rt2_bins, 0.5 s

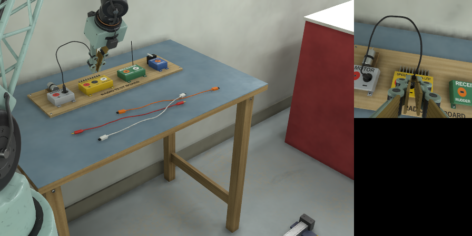R 640 672 112, 0 51 -86, 100 1 1, 9. Camera -51 -632 783, 55 65 -53, 77 -64 0

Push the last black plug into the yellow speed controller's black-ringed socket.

0 128 127 122 129 130 127 255
